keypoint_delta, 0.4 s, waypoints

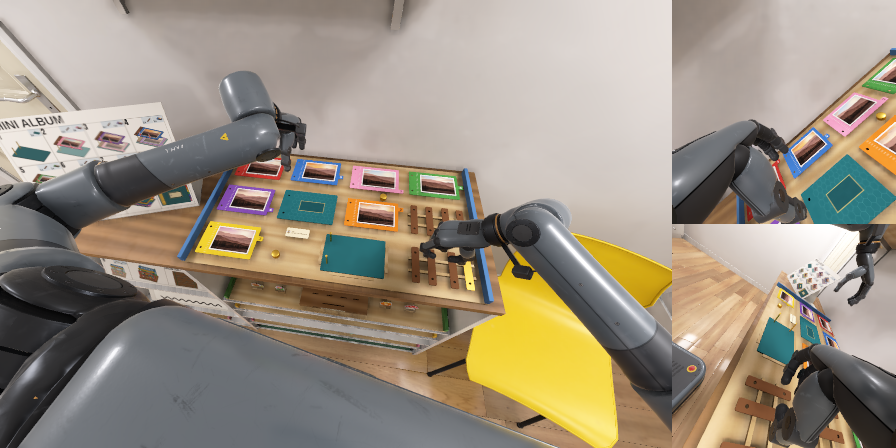R 255 555 274, 1 100 -1, -91 1 40, 14, tips 17 25 107, 26 67 109, 6 44 75, -13 40 66. L -108 427 496, -1 100 0, -22 -1 -97, 67, tips 17 -5 124, 27 -88 125, 6 -88 125, -16 -89 121. Base. Head 19 56. Camera 645, 0 83 56, 100 0 0

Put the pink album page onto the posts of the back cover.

R498545499506501504495501500t500499500i500502500m500500500r500500500 L584538536504501501498499502t500500500i500500500m500500500r500500500 B500500500 E501500
